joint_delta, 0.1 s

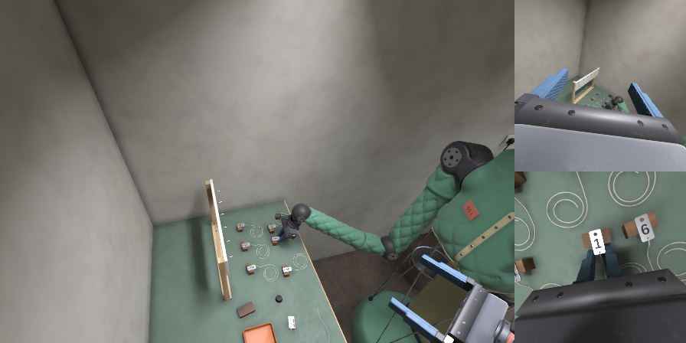R joints 13 -7 9 106 -3 -93 165, 773 -264 29, 43 3 -90, 8 -100 1, 19. L joints 46 39 8 128 -93 77 6, 638 300 721, 61 -78 -12, -78 -62 4, 110. Torso joints 849. Camera 939 505 1203, -5 -74 -68, -100 6 0

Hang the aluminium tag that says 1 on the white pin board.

R502498501508502496499481
